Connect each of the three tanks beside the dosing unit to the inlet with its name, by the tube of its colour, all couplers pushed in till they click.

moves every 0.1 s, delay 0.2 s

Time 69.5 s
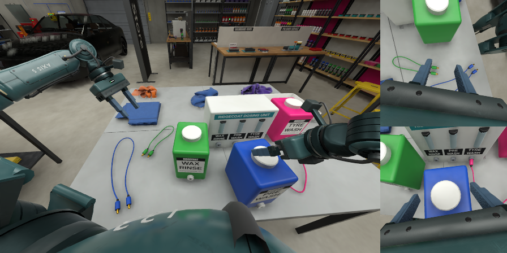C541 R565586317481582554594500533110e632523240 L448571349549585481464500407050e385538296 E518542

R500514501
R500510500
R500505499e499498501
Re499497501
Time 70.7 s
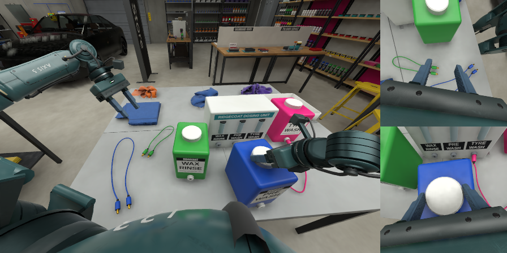C541 R565592318481582555594500533079e632526242 L448571349549585481464500407050e385538296 E518542

R500500500500500500490
R500500500500500500490
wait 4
R500498500 L501508501500501500500
R501497500 L501518503500504500497
R505495500 L501529504500511500500
R511494500 L501536505500519500500
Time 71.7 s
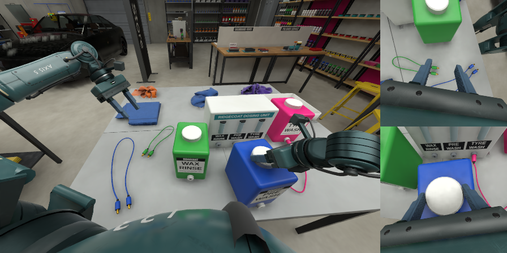C541 R565592318481582555594500533079e631526242 L448574350549585480462500407047e385538296 E518542

R520494500500501501500 L502540505500525501500
R530494500501503501500 L502541505500528501496
R537495500501506499500 L502541504500529501500
R541496500501507496500 L501540505501529500500
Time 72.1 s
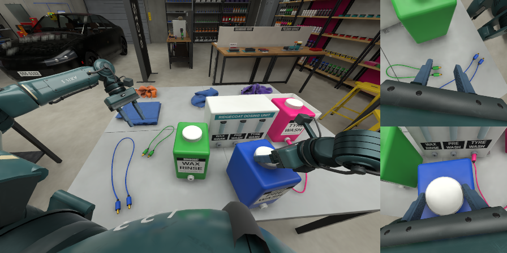C541 R569591317477582553594503535079e634527236 L448591352540585465434500425043e393542305 E518542

R540496500501506497500 L501541505501529500500
R536494500 L500542506500529500500
R539495500501505499500e503503476 L500540506500528501500e530512521
R543496500501507496500 L500539507501528501500e531512519
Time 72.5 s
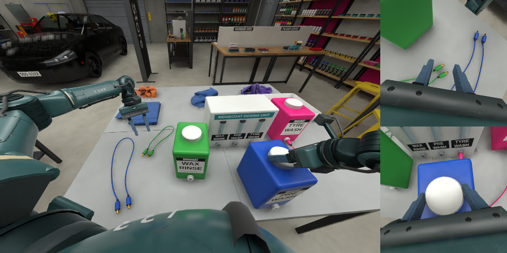C541 R582591317480582554595503530079e636530226 L448608355523585452409500458043e404548315 E518542

R541496500501506497500 L501539508501528500500e531514515
R536494500501504500500 L500539507501527500500
R532494500501504500500 L499535506501522500500
R530495500 L500531506501515500500
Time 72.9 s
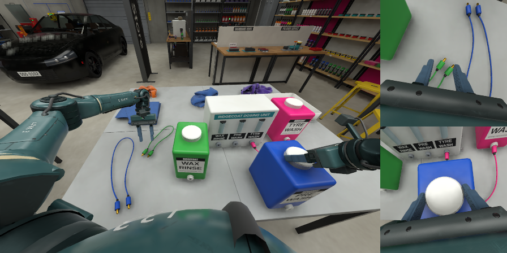C541 R596591317485582555597501525079e636532219 L448624358502585448400500496043e417554322 E518542

R523495500501503499500 L501523504501508500500
R515495500 L501515503501504500500
R507498500
R503502500501501501531
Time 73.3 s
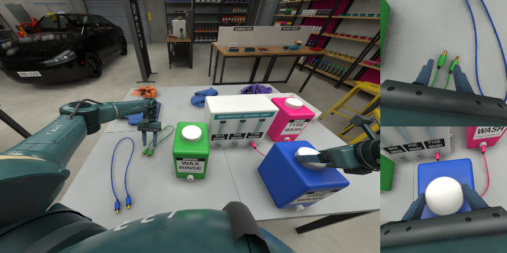C541 R604591316488583555597500523079e636533216 L448635360494586449401500512043e424559324 E518542

R502502500501501501500 L501499500
hold
hold
hold
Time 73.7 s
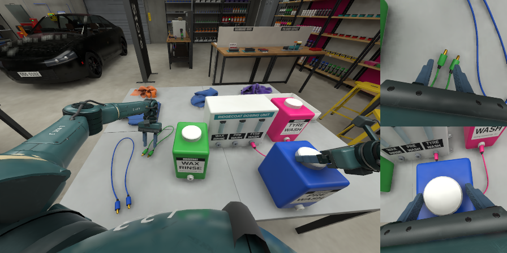C541 R604592317488582556598500521105e636533216 L448635360494586449401500512043e424559324 E518542

hold
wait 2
L501507496500500500484
L501513493
L501518491499501501500
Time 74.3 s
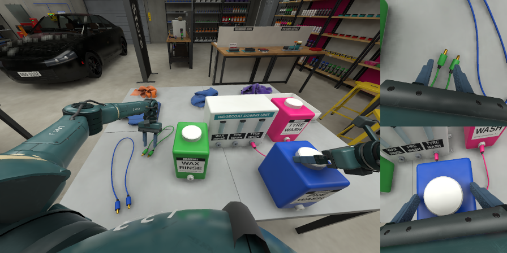C541 R604592317488582556598500521110e636533216 L448635360494586449401500512043e424559324 E518542

L500519492
L501516495500501500500
L500511497
R500500500
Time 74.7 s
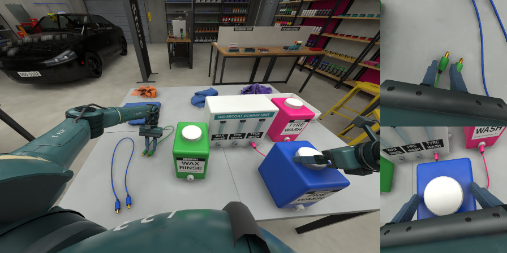C541 R604592317488582556598500521110e636533216 L448643356493585448401500513027e425563323 E518542

hold
L500500500
L500500500500500500473
hold
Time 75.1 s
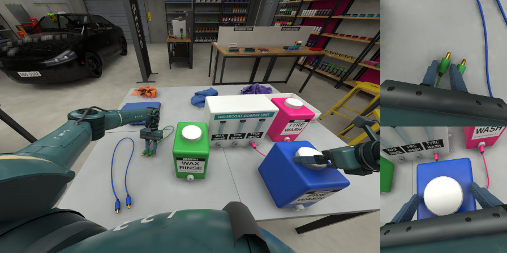C541 R604592317488582556598500521110e636534216 L448644356493586449401500513027e425563323 E518542

hold
hold
hold
hold
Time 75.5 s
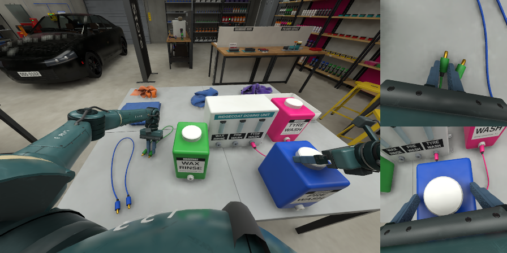C541 R604592317488582556598500521110e636533216 L448644356493586449401500513017e425563323 E518542

R500492499 L500500493500492500500
R498482499500499500500 L500500486500486500510
R490470503500495500500 L499500488500488500507
R482465509500489500500
R477470516500485500500 L501500500497499500500
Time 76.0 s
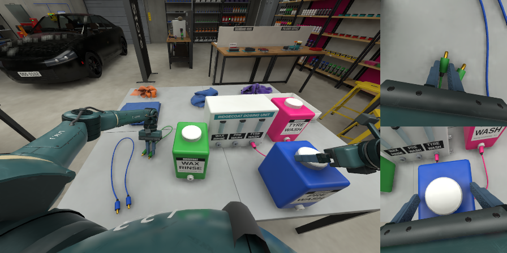C541 R604587317487582556597500523110e636532215 L448644352499586448400500501026e419563321 E518542

R475481518500485500500e497482525 L500500500493500500500
R480489514500489500500e497486521 L501500499489500499500
R488493509 L500500499488500499500
R495498504500498500500 L501500498490500500500
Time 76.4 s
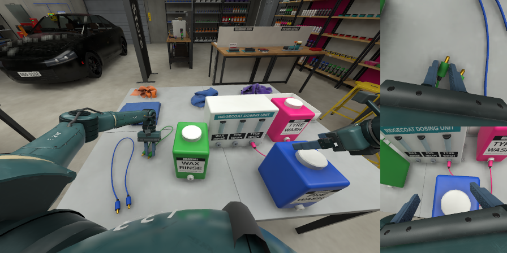C541 R594576322476582552591500541110e635526224 L448644352500582443400500499024e425565322 E518542

L501500499494500500500
R500500500 L500500499497500500500
hold
L500500500
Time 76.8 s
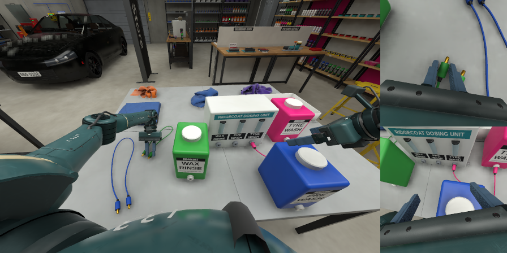C541 R592576324475582551590500544110e635526226 L448645352501574433400500499024e433569324 E518542

L500500500500500500476
hold
L500500500
hold
